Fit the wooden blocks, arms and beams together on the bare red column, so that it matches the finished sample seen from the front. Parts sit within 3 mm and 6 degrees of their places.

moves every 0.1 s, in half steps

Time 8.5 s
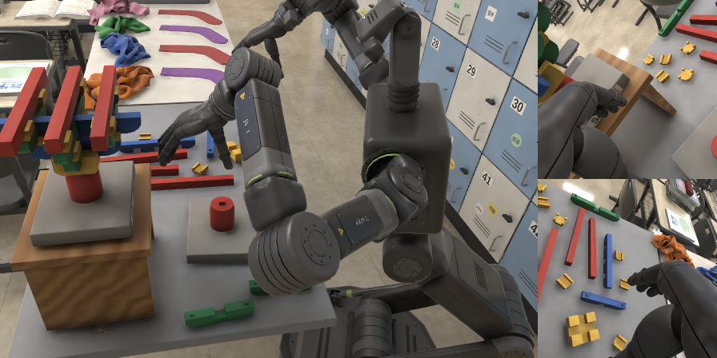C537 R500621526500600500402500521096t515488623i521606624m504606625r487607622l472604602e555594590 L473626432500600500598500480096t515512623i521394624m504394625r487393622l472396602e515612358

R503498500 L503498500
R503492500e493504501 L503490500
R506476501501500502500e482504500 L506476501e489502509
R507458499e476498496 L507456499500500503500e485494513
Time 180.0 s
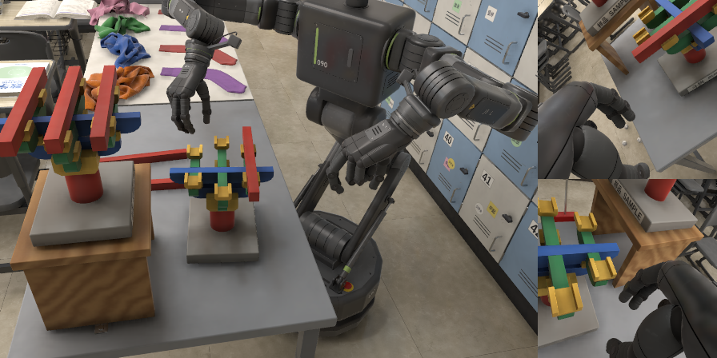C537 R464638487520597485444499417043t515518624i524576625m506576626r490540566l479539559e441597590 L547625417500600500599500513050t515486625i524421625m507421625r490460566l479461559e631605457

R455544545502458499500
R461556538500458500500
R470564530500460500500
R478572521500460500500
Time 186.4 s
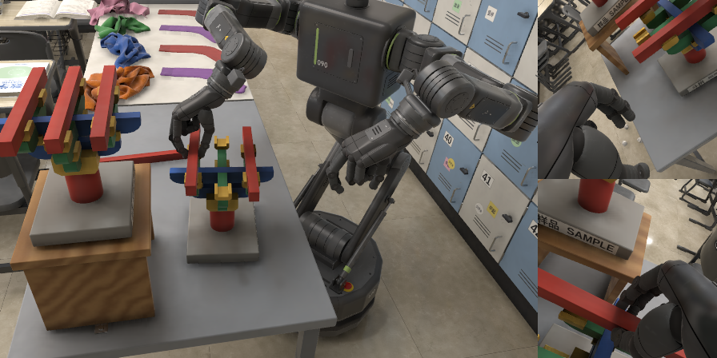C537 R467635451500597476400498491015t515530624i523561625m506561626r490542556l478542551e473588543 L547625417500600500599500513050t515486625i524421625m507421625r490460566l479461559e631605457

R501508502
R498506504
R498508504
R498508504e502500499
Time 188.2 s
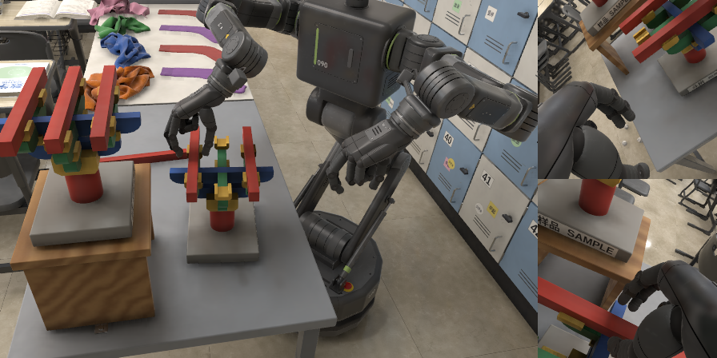C537 R467632452500597477401497487041t515519625i524574626m506575626r490540560l478540554e473586544 L547625417500600500599500513050t515486625i524421625m507421625r490460566l479461559e631605457

R472446541499462498500r500500504l500500503e440470565
R460474562499458498500r500501503l500500502e421484586
R452508571499458498500r500500502l500500502e414504597
R453530572499456498500r500500502e419524596
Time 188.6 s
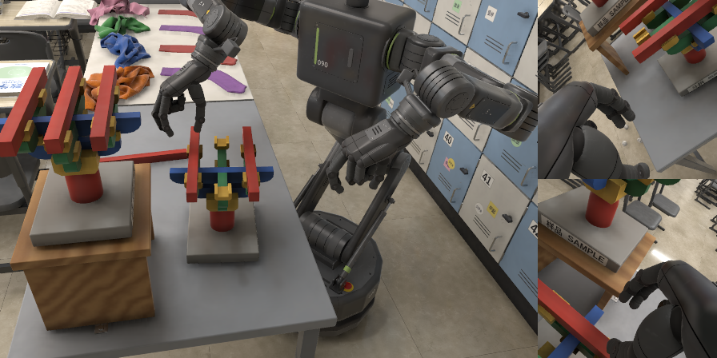C537 R461625459505597477406497465043t515518625i524576626m506576625r490540564l478540558e459582559 L547625417500600500599500513050t515486625i524421625m507421625r490460566l479461559e631605457

R455544568499456498500e429532593
R457548567500456497500
R457548567502456499500
R457546567502456499500
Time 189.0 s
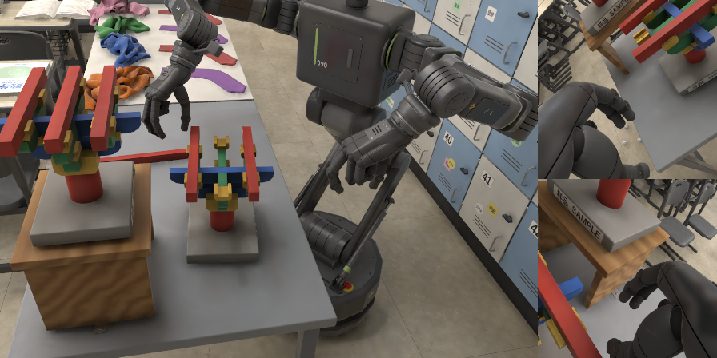C537 R452635474514597480423498437043t515518625i524576626m506576625r490540566l478540559e447589577 L547625417500600500599500513050t515486625i524421625m507421625r490460566l479461559e631605457

R457546567499458498500
R454548567499458498500
R454548567499456498500e477540576
R455548565502456499500e484538568
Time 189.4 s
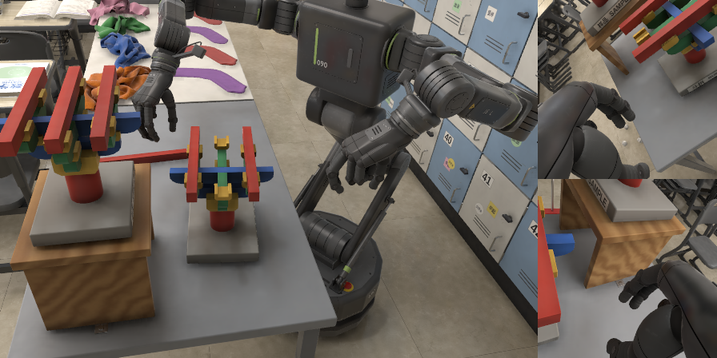C537 R445643485518597484441498420043t515518625i524576626m506576625r490540566l478540559e440598593 L547625417500600500599500513050t515486625i524421625m507421625r490460566l479461559e631605457

R455546565502456499500e489540561
R457548567502456499500e492542553
R455546565499456498500e495540548
R458550566499456498500
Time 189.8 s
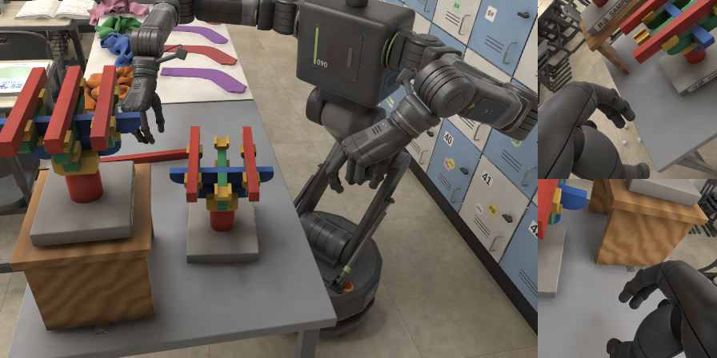C537 R435654499524597491470499405043t515518625i524576626m506576625r490540566l478540559e439605604 L547625417500600500599500513050t515486625i524421625m507421625r490460566l479461559e631605457

R457550564500456500500
R457548564500456500500
R457548564500456500500
R460550564502454499500
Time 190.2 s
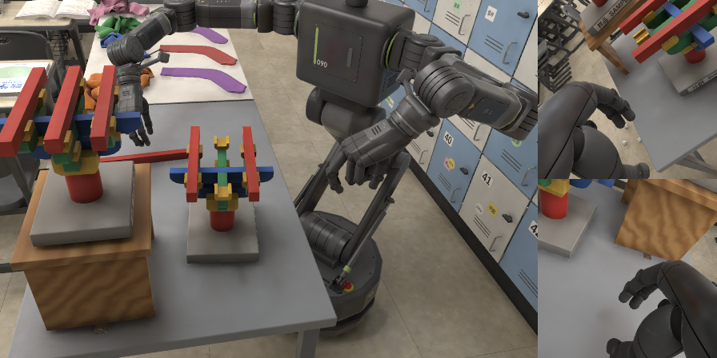C537 R427664511526597498498499400043t515518625i524576626m506576625r490540566l478540559e438613609 L547625417500600500599500513050t515486625i524421625m507421625r490460566l479461559e631605457

R462554560503456500500
R467556554501458502500
R475558539500468500500
R485550526500480500500e502518480
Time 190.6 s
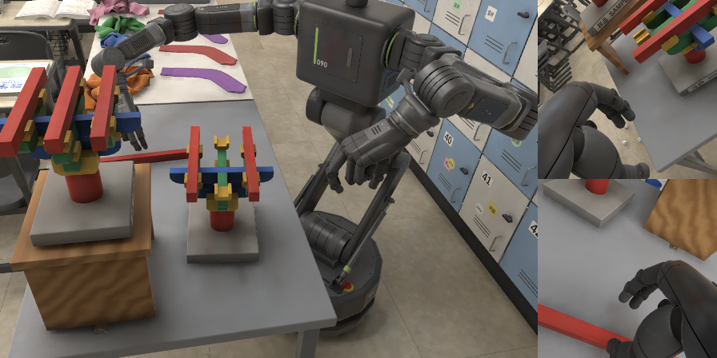C537 R420675521525597506524500403043t515518625i524576626m506576625r490540566l478540559e439620607 L547625417500600500599500513050t515486625i524421625m507421625r490460566l479461559e631605457

R495532512500490500500
hold
hold
R500498503
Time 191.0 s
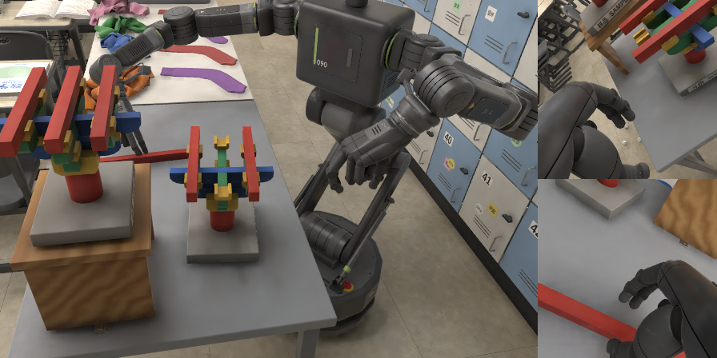C537 R419679523525597507529499404043t515518625i524576626m506576625r490540566l478540559e439621605 L547625417500600500599500513050t515486625i524421625m507421625r490460566l479461559e631605457

hold
R500510503t500506500i500494500m500495500
R500532500t500512500i500488500m500489500
R500546500t500512500i500488500m500488500
R502546499t500512500i500488500m500488500
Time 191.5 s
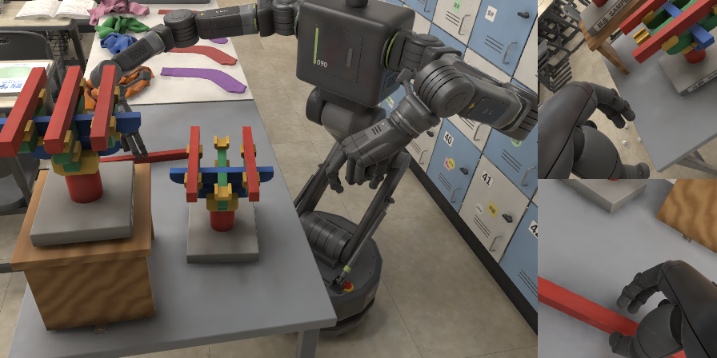C537 R419684523525596507529500404025t515527625i524566626m506567625r490540566l478540559e440623604 L547625417500600500599500513050t515486625i524421625m507421625r490460566l479461559e631605457

R503532500t500505500i500494500m500495500
Rt500501500i500499500m500495500
R501494504t501505498i500497499m500499499
R500470503t501510496i499495498m500497498r500500498l501500499
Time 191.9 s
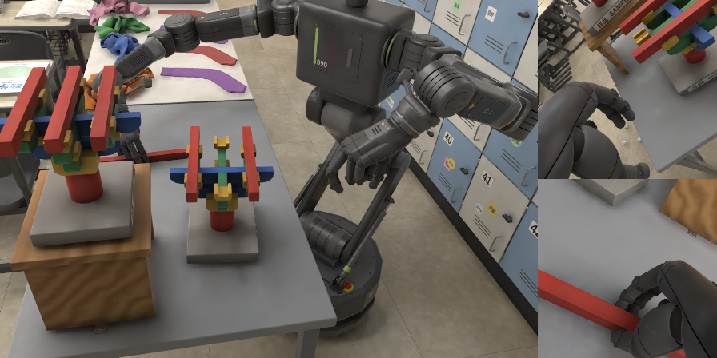C537 R419688523525597507529500404018t515530625i524562626m506562626r490540566l478540559e440625603 L547625417500600500599500513050t515486625i524421625m507421625r490460566l479461559e631605457

R500444503500506500500t502516495i499492497m500495497r500500497l501500497
R501420502500518500500m500494497
R501402502500528500500i499492498r500500497e494450546
R500386503500536500500r500500497l500500498e495442551
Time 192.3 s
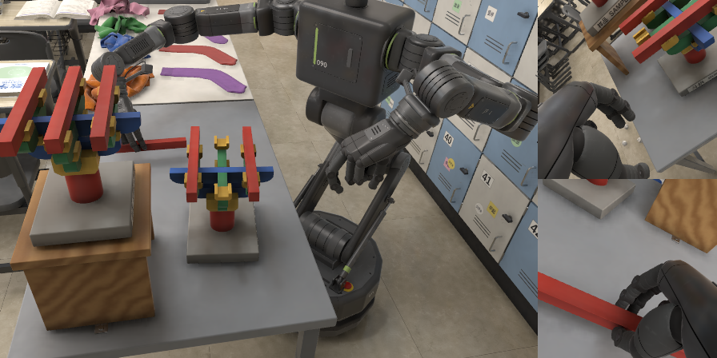C537 R419678523525597506522500402015t515532624i524562625m507562625r490540563l479540557e439619609 L547625417500600500599500513050t515486625i524421625m507421625r490460566l479461559e631605457

R500378503500540500500l500500498e498442548
R503374503500542500500m499494498r500500497l500500498e503448547
R503372503500542500500l500501498e505450540
R503372503500542500500i498492497r500501497l500501498e506450532
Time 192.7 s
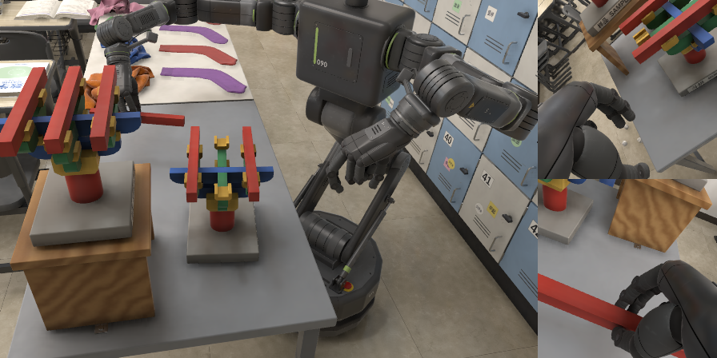C537 R419652523526597498492500400015t515532624i524561626m506562625r490540559l479540554e439608618 L547625417500600500599500513050t515486625i524421625m507421625r490460566l479461559e631605457

R507376496500542500500
R520380483499542498500r500501498l500501498
R539396462499542498500
R558424439500542500500
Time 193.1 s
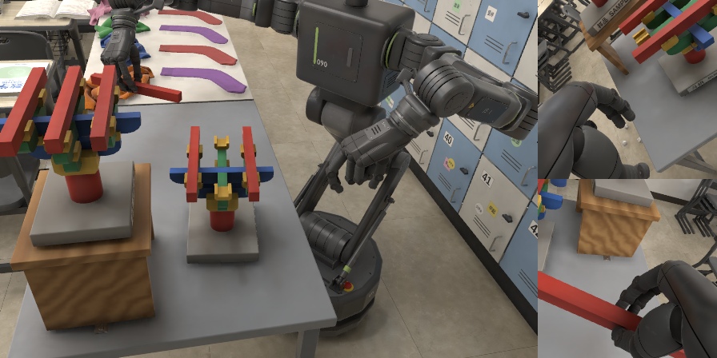C537 R422629520524597490465499406015t515531624i524561625m506562625r490541557l478541552e440600620 L547625417500600500599500513050t515486625i524421625m507421625r490460566l479461559e631605457

R574454420502542499500r499501499e501454448
R584480413502542499500
R587492410500544500500
R588498409500544500500r500502499
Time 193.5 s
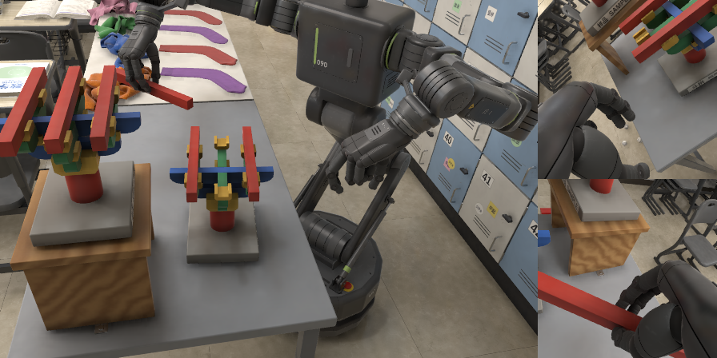C537 R437624503521597485440500420015t515531624i524561625m506562625r490542556l478541551e440592608 L547625417500600500599500513050t515486625i524421625m507421625r490460566l479461559e631605457

R587498407497544500500
R584500410499542498500e527458385
R585500411500542500500
R585498411500542500500
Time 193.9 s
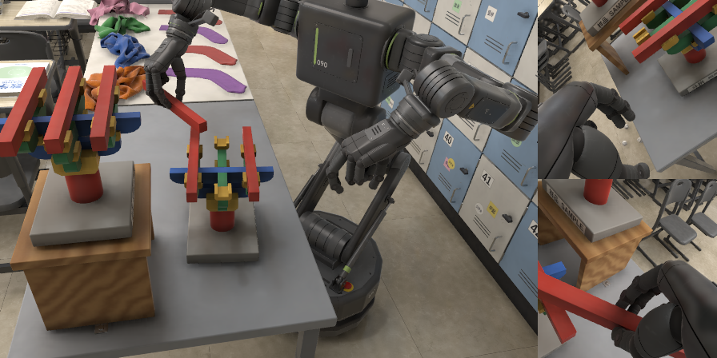C537 R453624485516597480420500439015t515531624i524561625m506562625r490543556l478541551e445584587 L547625417500600500599500513050t515486625i524421625m507421625r490460566l479461559e631605457

R587498410500544500500
R585500411500544500500
R584502413498542501500e587484370
R582506414498540501500e600490376
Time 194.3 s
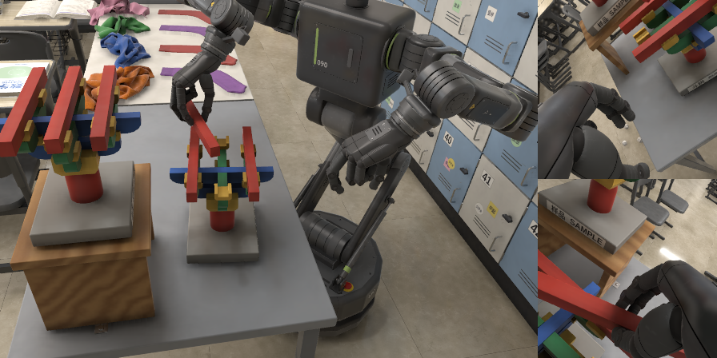C537 R469625467509597476407500464015t515531624i524561625m506562625r490543556l478541551e458580562 L547625416500600500599500513050t515486625i524421625m507421625r490460566l479461559e631605457

R574514423497538500500e600502389
R563526438499534498500e590518408
R541536458500526500500e562540433
R521536478500516500500e533550455
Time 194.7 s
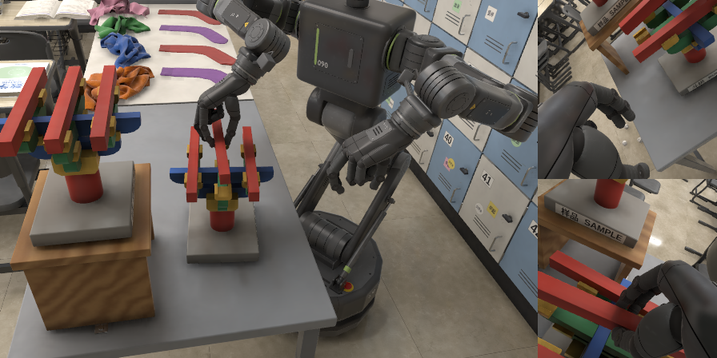C537 R481629454504597475401500486015t515531624i524561625m506562625r490543556l478541551e475583544 L547625416500600500599500513050t515486625i524421625m507421625r490460566l479461559e631605457

R508530494498510501500e511542475
R501514502
hold
hold
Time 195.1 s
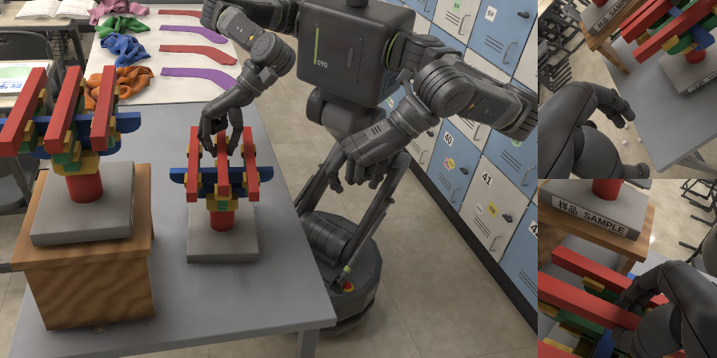C537 R482634453502597474400500491015t515531624i524561625m506562625r490543556l478541551e476588541 L547625417500600500599500513050t515486625i524421625m507421625r490460566l479461559e631605457

hold
R501504504497500503500
R501510504495502504500e496520498
R499512506e496522495
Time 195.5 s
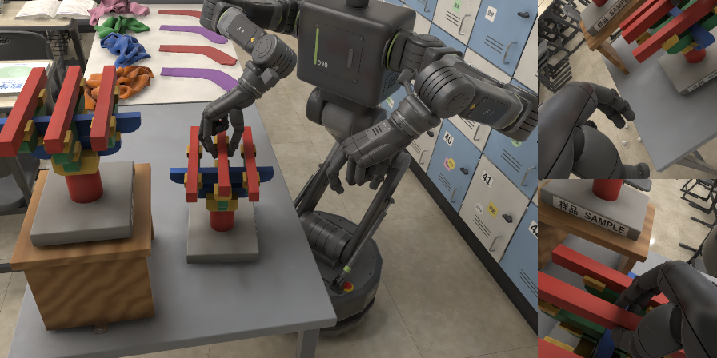C537 R482635453501596473400498491015t515531624i524561625m506562625r490543556l478541551e475589541 L547625417500600500599500513050t515486625i524421625m507421625r490460566l479461559e631605457

R500508503498502501500e501524492
R500510503
R503508503
R498506504
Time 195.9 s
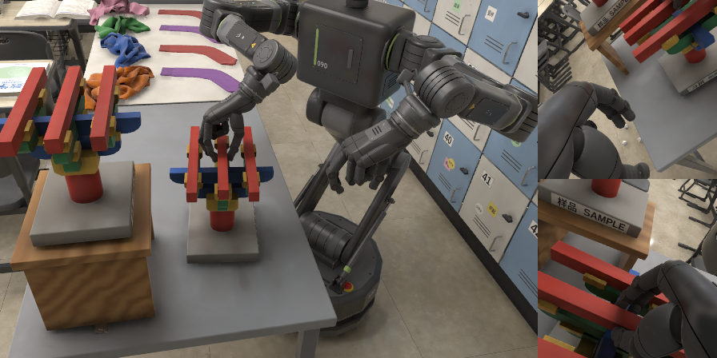C537 R482637453500596472400498492015t515531624i524561625m506562625r490543556l478541551e475593541 L547625417500600500599500513050t515486625i524421625m507421625r490460566l479461559e631605457

R498502504
hold
hold
R500498503
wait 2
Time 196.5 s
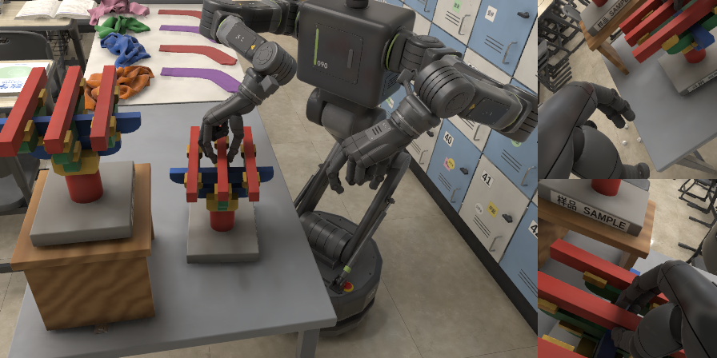C537 R482638453500596472400497492015t515531624i524561625m506562625r490543556l478541551e474593541 L547625417500600500599500513050t515486625i524421625m507421625r490460566l479461559e631605457

Rt501507498i499496499m500497499
R498500504t499500500i500499500m500499500
Rt500499500i500501500m500501500
R500500503t500499500i500502500m500502500
Rt500499500i500503500m500503500
R501494504t500498500i500503500m500503500
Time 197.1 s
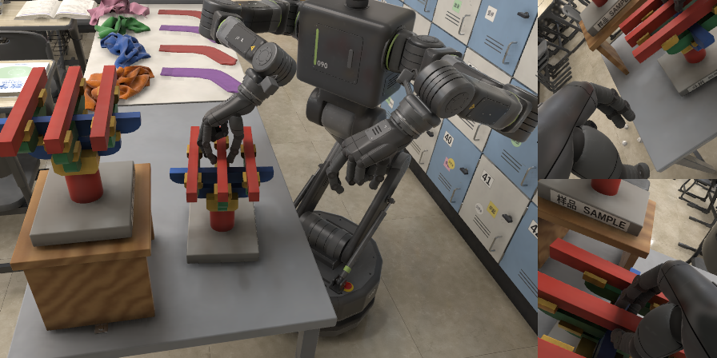C537 R482638453500596472400497492019t514529624i524563626m506564625r490543556l478541551e474593541 L547625417500600500599500513050t515486625i524421625m507421625r490460566l479461559e631605457

R501484504t500492500i500508500m500508500r500498504l500499502
R500468503t501493500l501497503
R500452503r500498507l501498505
R500438503
